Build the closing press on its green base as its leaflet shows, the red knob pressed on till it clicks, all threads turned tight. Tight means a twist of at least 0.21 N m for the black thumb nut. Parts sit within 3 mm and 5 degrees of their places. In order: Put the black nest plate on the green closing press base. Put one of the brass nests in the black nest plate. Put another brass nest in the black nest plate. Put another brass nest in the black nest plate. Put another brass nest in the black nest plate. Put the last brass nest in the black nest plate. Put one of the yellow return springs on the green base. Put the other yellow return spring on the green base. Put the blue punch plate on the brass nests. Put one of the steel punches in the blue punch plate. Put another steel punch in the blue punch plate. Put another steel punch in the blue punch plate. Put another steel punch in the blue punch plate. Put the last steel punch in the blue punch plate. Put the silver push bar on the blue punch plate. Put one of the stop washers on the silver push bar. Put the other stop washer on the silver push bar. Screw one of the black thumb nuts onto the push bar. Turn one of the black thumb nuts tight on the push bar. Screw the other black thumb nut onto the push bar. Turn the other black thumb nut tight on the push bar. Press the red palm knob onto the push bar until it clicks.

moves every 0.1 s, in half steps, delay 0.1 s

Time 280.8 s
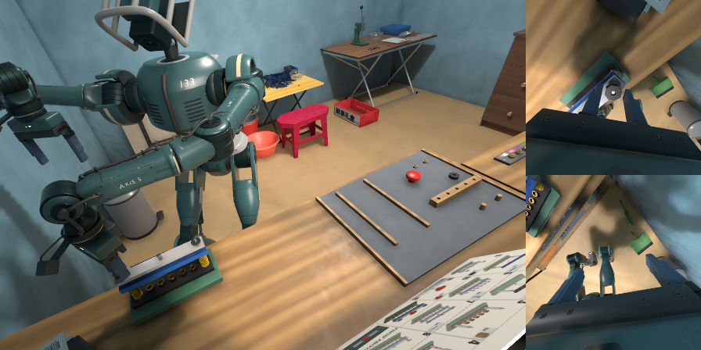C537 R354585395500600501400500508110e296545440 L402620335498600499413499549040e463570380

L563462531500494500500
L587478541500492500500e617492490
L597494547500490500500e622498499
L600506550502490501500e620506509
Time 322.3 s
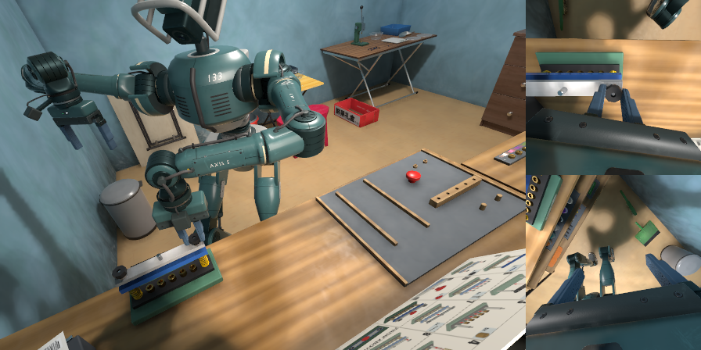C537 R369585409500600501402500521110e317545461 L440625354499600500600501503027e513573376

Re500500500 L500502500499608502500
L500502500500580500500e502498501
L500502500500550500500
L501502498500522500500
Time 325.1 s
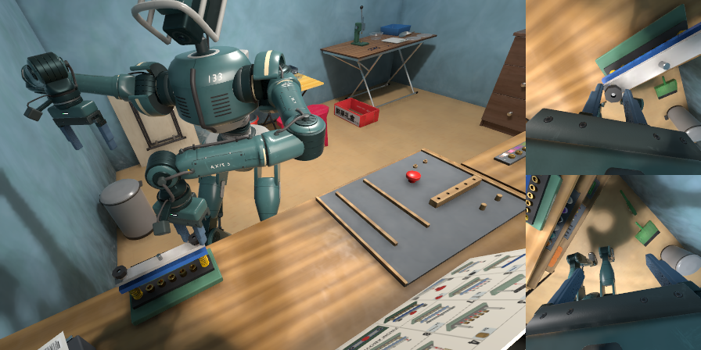C537 R369585409500600501402500520110e317545461 L440626354499600500400499508036e513575376

L500500500500388500500
L500500500500390500500e500502500
L498500499500418500500
L500500500500452500482
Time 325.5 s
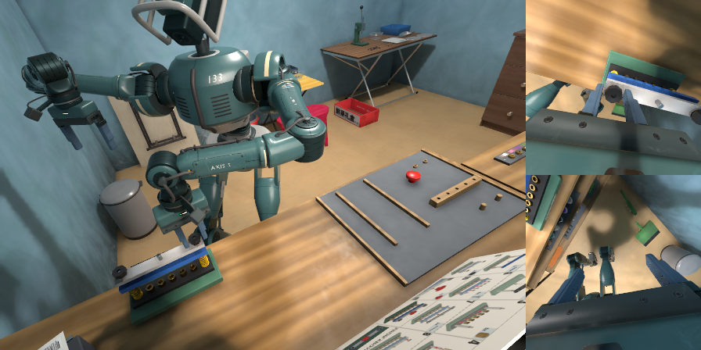C537 R369585409500600501402500520110e317545461 L441626354499600500428499431036e513576376

L500500500500480500500
hold
L500500500500502500500
hold
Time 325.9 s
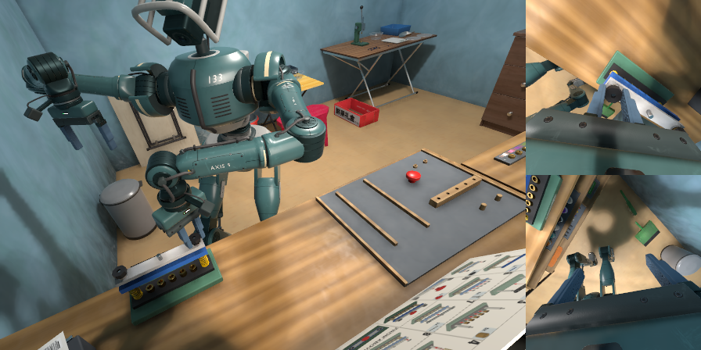C537 R369585409500600501402500520110e317545461 L441626354499600500434499425027e513576376

hold
L500500500500546500500
L500500500500590500500
L500500500500608500500e503492499
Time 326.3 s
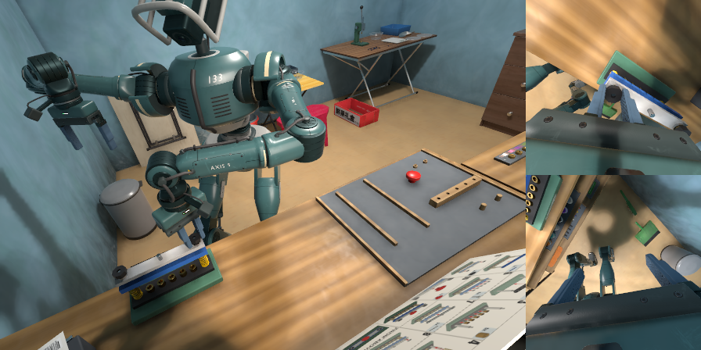C537 R369585409500600501402500520110e317545461 L440626354499600500414499450027e513576376

L500500500500612500500
L500500500500614500500
L502500501500614500500
L502500501502614501500e502492501
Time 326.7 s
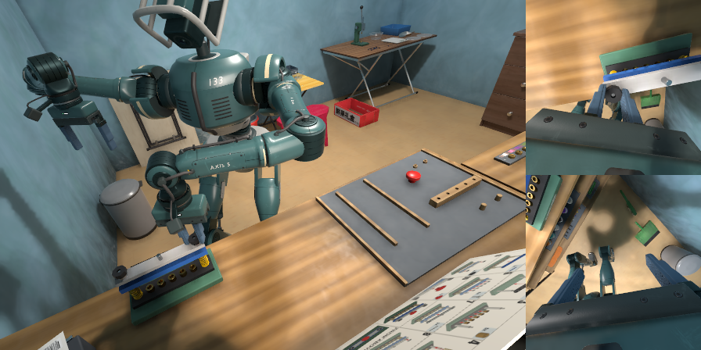C537 R369585409500600501402500521110e317546460 L440626354499600500402499520027e513575376

L502500501502614501500
L502500501500614500500
R500500500 L500500500500472500500
hold
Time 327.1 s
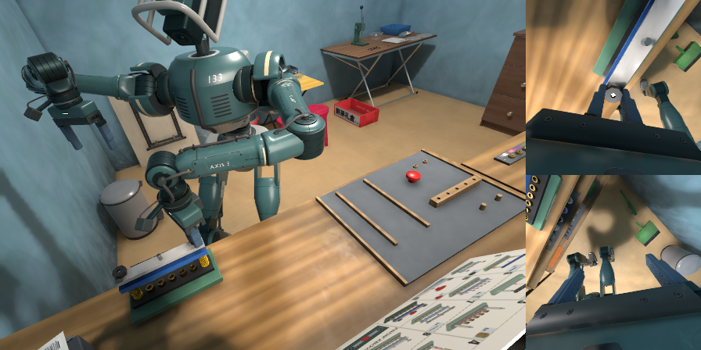C537 R369585409500600501402500521110e317545461 L440626354499600500440499580027e513575376

hold
hold
hold
L500500500500508500500
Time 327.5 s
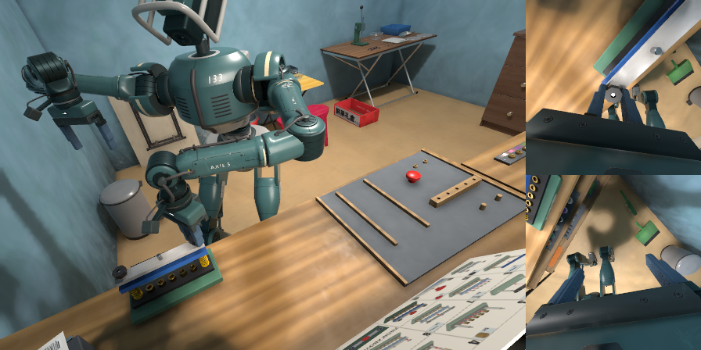C537 R369585409500600501402500520110e317545460 L440626354499600500417499556027e513575376

L500500500500518500500
L500500500500524500500e500492500
L500500500500526500500
L500500500500526500500
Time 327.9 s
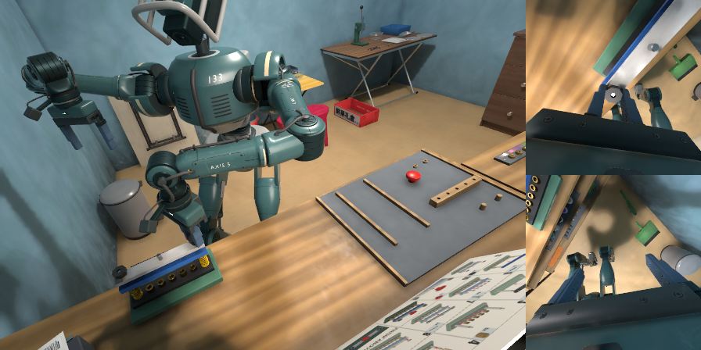C537 R369585409500600501402500520110e317544461 L440626354499600500424499565027e513574376

L500500500500524500500
L500500500500516500500
L500500500500508500500
hold
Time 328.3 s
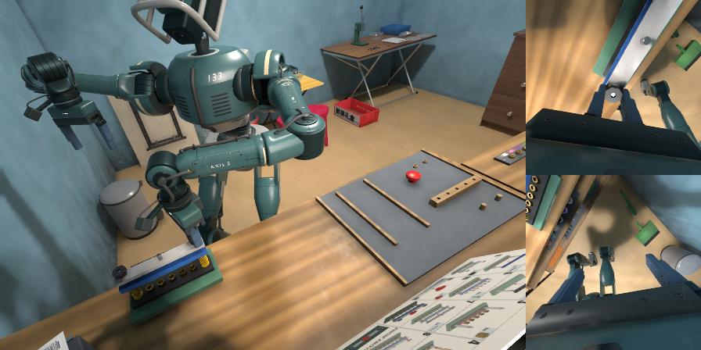C537 R369585409500600501402500521110e317544461 L440626354499600500433499574027e513574376

hold
L500500500500502500510
hold
hold
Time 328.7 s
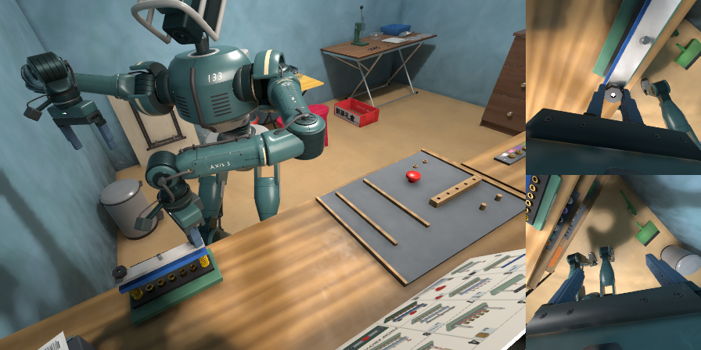C537 R369585409500600501402500520110e317544461 L440626354499600500434499575037e513574376

hold
L500488500
L502468501
L518456508500502500519
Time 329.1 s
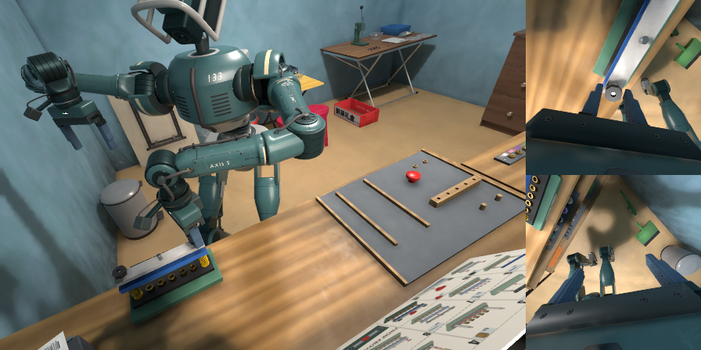C537 R369585409500600501402500520110e317544461 L440623354499600500434499575037e513573376

L548456520
L578470530500502500500
L595490537500504500500
L602506542
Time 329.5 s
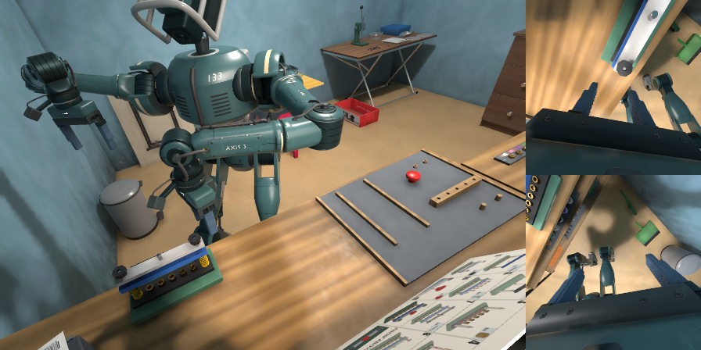C537 R369585409500600501402500520110e317544461 L455617360499600499436500577056e528571380

L603514545503504499500
L603516543e599500554
L603516543
L603516543500502500500
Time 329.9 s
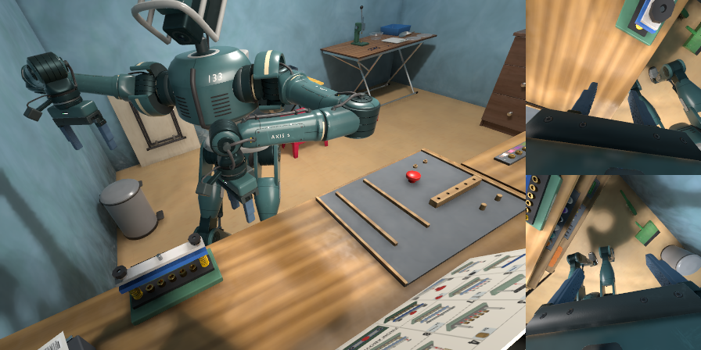C537 R369585409500600501402500520110e317545461 L477620369499600499437500578056e549571392

L602516542500504500500
L603518543503504499500
L603516543503504499500
L603516543
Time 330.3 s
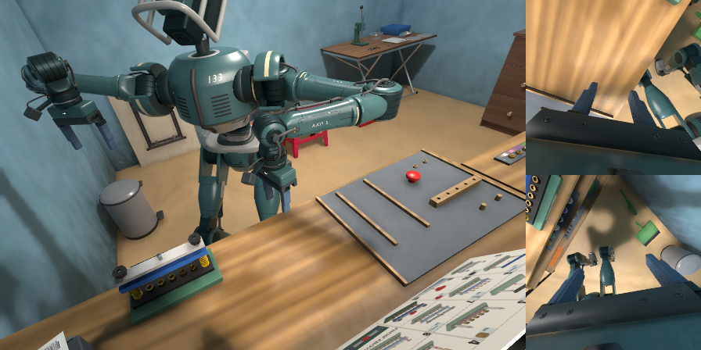C537 R369585409500600501402500520110e317545461 L501624379499600500440500580056e567571411

L603516543500502500500
L603516543500504500500
L602514542
L603516545501502498500
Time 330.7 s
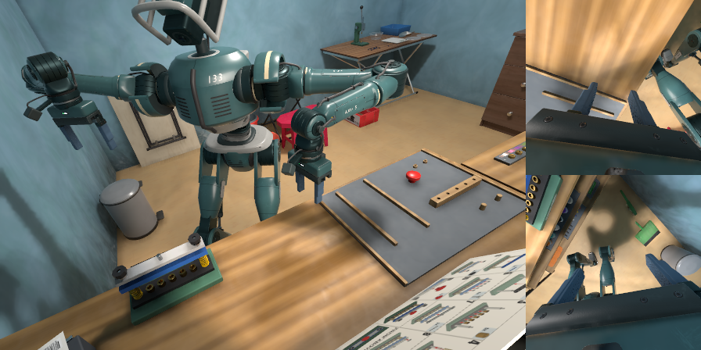C537 R369585409500600501402500520110e317545461 L521627387499600499441500581056e578568438

L601516544501502498500
L603516543500504500500
L602514542
L602514542501502498500e489482595
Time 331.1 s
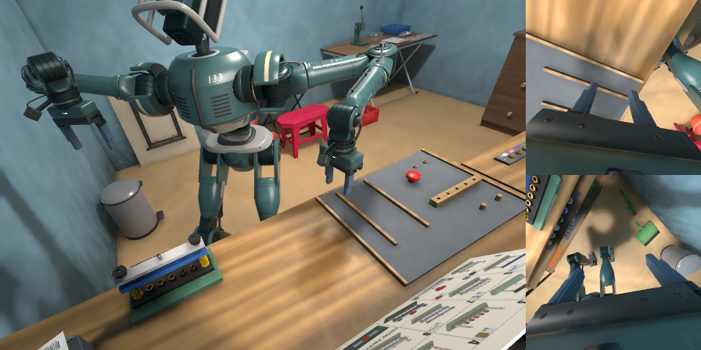C537 R369585409500600501402500520110e317545461 L542630397499600499443500582056e578561462

L603516543501502498500e484488584
L603516543500504500500e483488573
Re500500500 L602516542500504500500e481488561
L602516542e481490551
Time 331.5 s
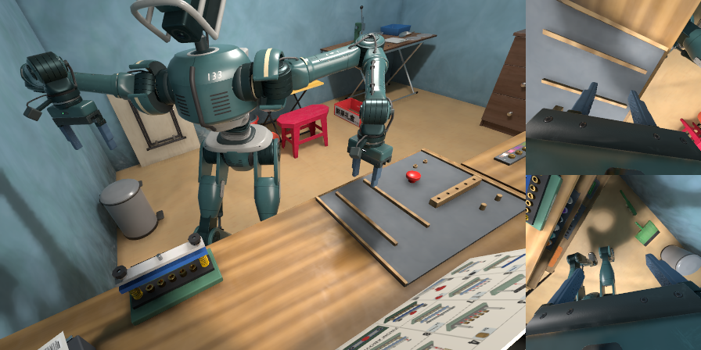C537 R369585409500600501402500520110e317544461 L564633406499600499445500583056e575559478

R500500500 L602516542501504498500e483498541
L603514543e486498533
L603516543500504500500e490502524
L600516541e494504515
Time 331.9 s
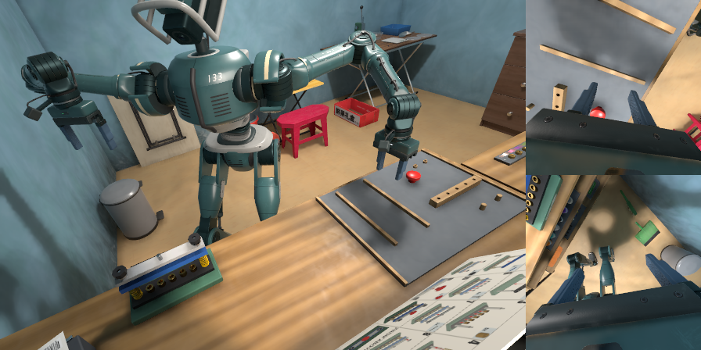C537 R369585409500600501402500520110e317544461 L586637415499600499447500585056e572559485

L592516538501502498500e497506507
L581516534501502498500
L566516528
L548516520498502499500
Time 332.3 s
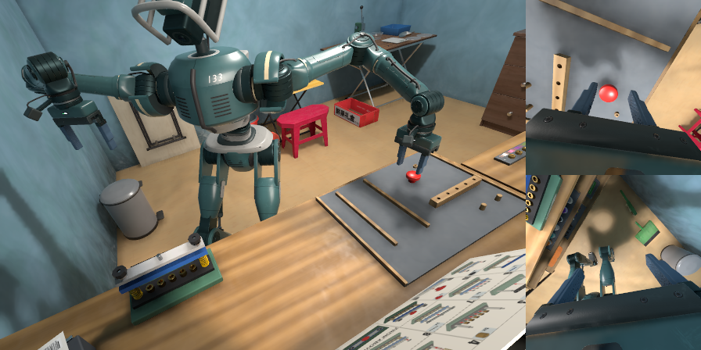C537 R369585409500600501402500520110e317545461 L603640422499600499448500585056e572560486

L530518512
L515514506501502498500
L506508502
hold
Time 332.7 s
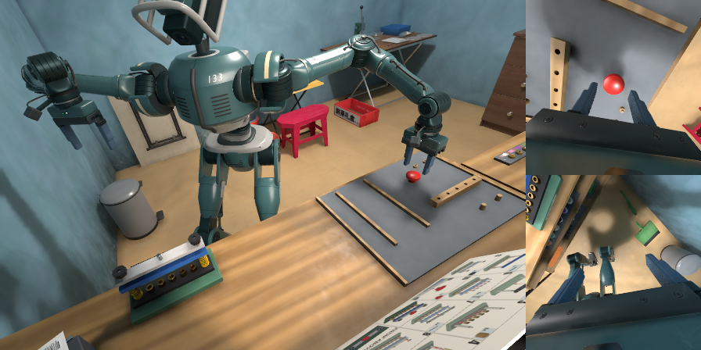C537 R369585409500600501402500520110e317545461 L608643424500600499449501586056e572561485

hold
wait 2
L498516499
L497532501
L500538500
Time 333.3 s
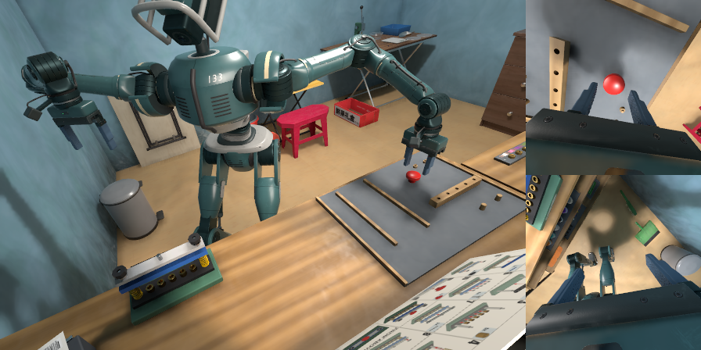C537 R369585409500600501402500520110e317545461 L607645424500600499449501586056e572562484

L500536500
L500532500
L500528500
hold
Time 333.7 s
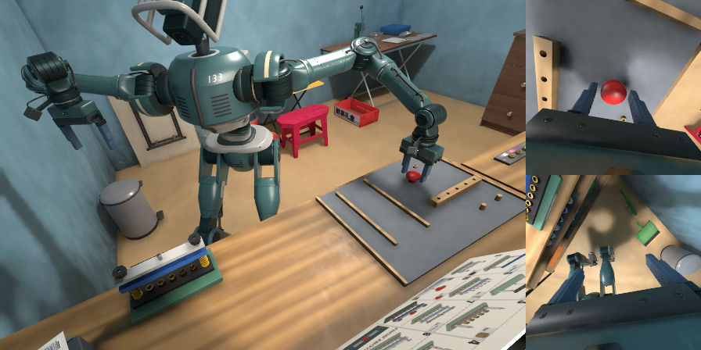C537 R369585409500600501402500520110e317545461 L607653424500600499449500586056e574564482

L500504500
hold
L499500502500500500478
hold
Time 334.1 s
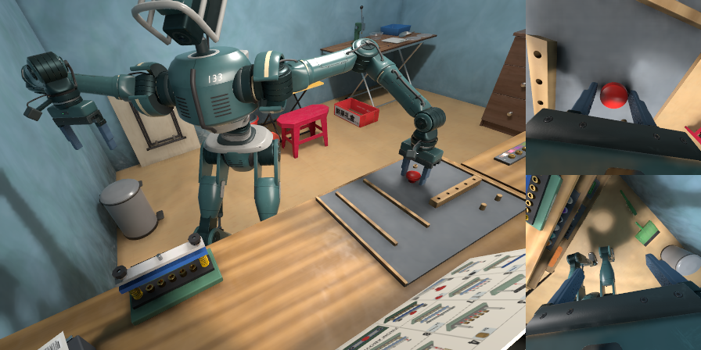C537 R369585409500600501402500520110e317545461 L607654424500600499449501586048e574564482

L500500500
hold
hold
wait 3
L494484498
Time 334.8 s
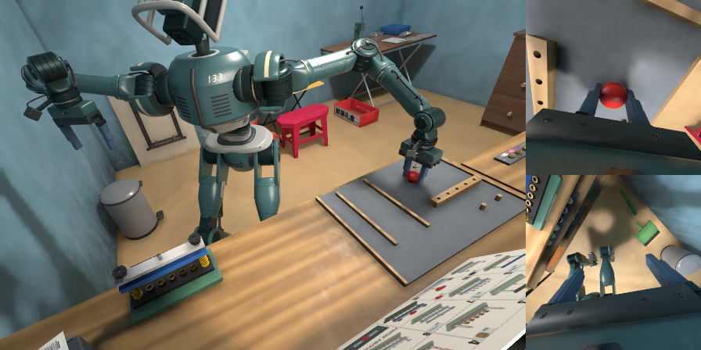C537 R369585409500600501402500520110e317545461 L607654424500600499449501586042e574564482

L483468493
L456462482e494488515
L429468468
L412474461
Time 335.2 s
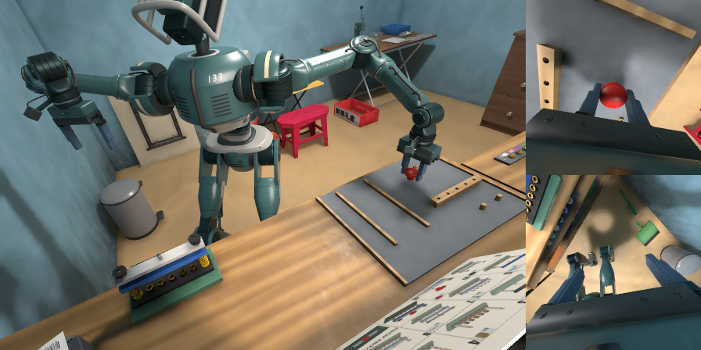C537 R369585409500600501402500520110e317544461 L599647420500600499449501586042e573562484

L404476460
L403476457e505496489
L401478457499502502500e508502482
L401478457e510502472
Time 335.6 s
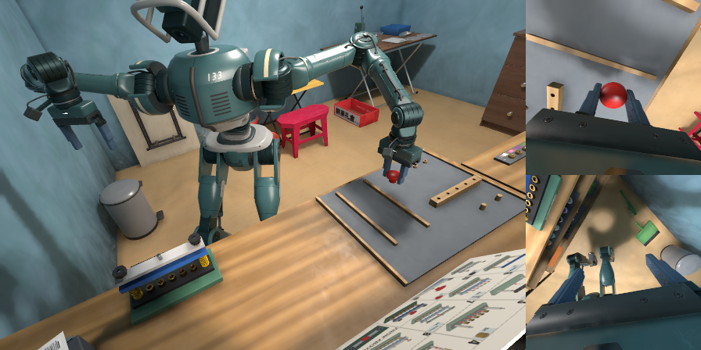C537 R369585409500600501402500521110e317544461 L581642412500600499449501586042e573560482

L401478457e514504462
L401478457e515508454
L401478457500502500500e518510442
L400480459e517516433
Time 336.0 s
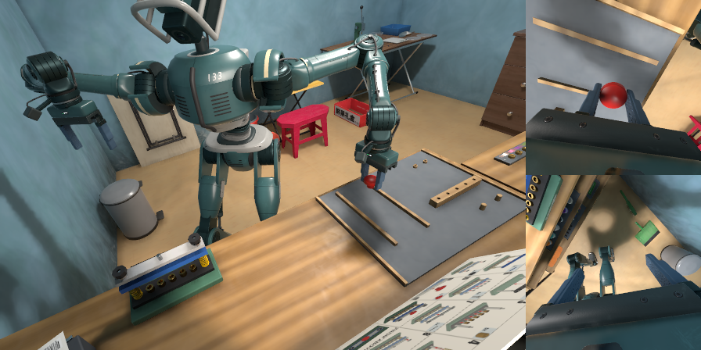C537 R369585409500600501402500520110e317545461 L559638403500600499450501586042e577562472

L401478457
L402482459
L403478457
L401478457499502502500
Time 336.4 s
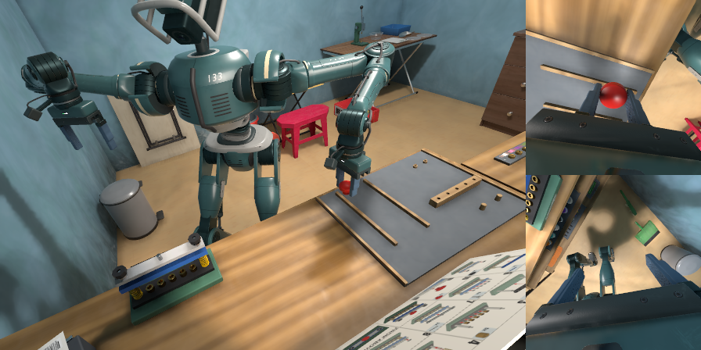C537 R369585409500600501402500521110e317544461 L536633393500600499450501587042e579565454

L403480457
L399478456
L401478457
L400478459500502500500
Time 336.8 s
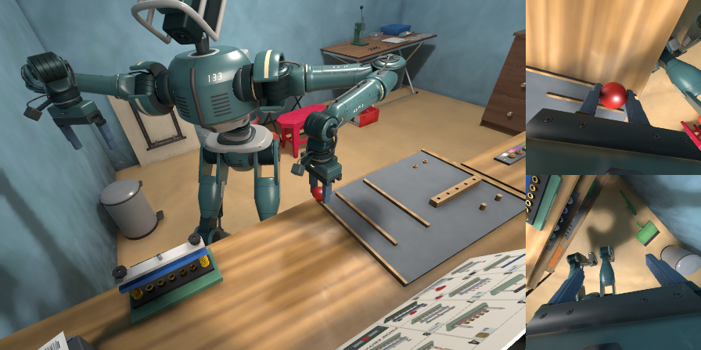C537 R369585409500600501402500520110e317544461 L515628384499600499451500587042e576569429

L402480459e448506385
L403480457
L401478457
L401478457
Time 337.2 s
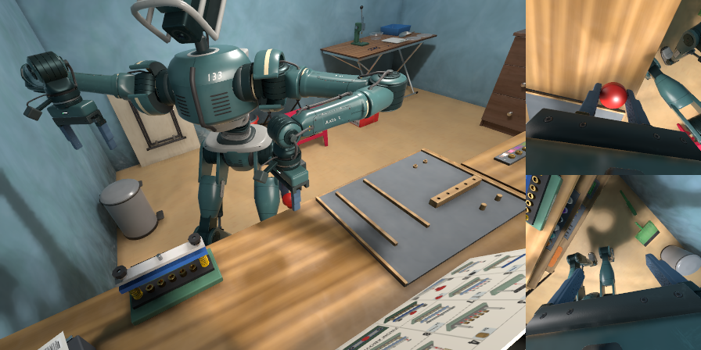C537 R369585409500600501402500520110e317544461 L496624376500600500452500588042e563570406

L401478457500502500500
L400480459e415490423
Re500502500 L400480459e411486433
L401478457
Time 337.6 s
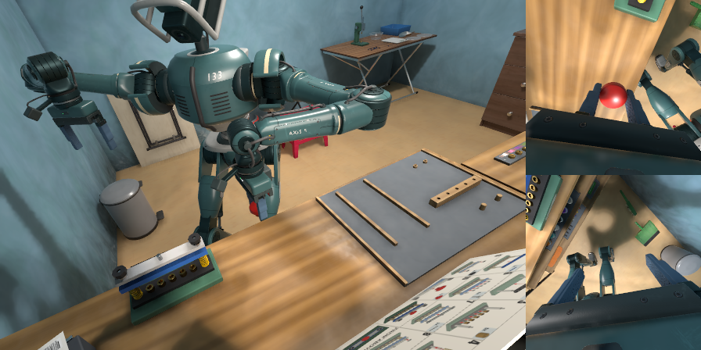C537 R369584409500600501402500520110e317543461 L475619367500600500453500588042e545569388

L403478457499502502500
L401474457
L400480459
L401480457
